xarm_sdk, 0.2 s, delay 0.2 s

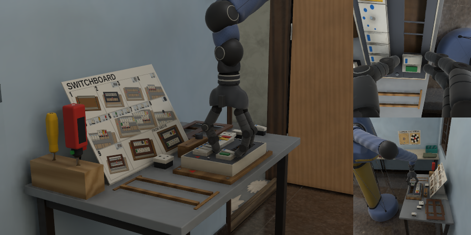R 612 -207 72, -1 1 -100, -100 8 1, 53, tips 0 -39 177, 15 37 178, -15 37 178. Camera 136 995 467, 46 -86 -23, -88 -47 -2
arm.set_servo_cartesian([612.5, -206.5, 72.3, 179.6, 0.3, -94.3])
arm.set_gripper_position(295)
arm.move_thumb(0.0, -38.5, 176.9)
arm.move_index(15.2, 36.7, 178.3)
arm.move_middle(-15.2, 36.9, 178.1)

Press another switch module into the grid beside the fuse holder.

arm.set_servo_cartesian([590.8, -205.4, 89.4, 176.6, 0.2, -94.3])
arm.set_gripper_position(296)
arm.move_thumb(0.0, -37.8, 176.9)
arm.move_index(15.2, 36.0, 178.3)
arm.move_middle(-15.2, 36.2, 178.0)
